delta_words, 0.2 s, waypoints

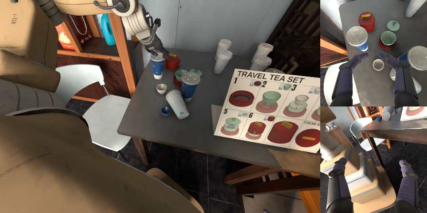R 309 508 -73, -68 27 68, 73 40 56, 126, tips 0 -74 146, 0 74 147. L -1 300 566, 30 77 57, 88 0 -47, 26, tips 0 21 146, 0 -21 147. Base. Camera 1287, 0 78 63, 100 0 0

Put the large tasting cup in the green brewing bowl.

R right 1 tipaway 0t500500500i500500500 L right 1 away 1 close 1t500501500i500500500 B482501507
